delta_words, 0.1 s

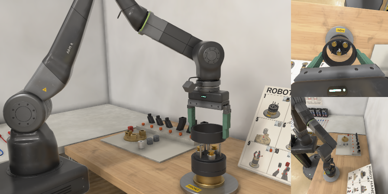R 174 290 923, 0 100 0, -74 0 67, 103. Base. Camera 466, -1 19 98, 100 4 0

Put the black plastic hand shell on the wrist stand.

R down 18 tipaway 0 close 10 B500500500
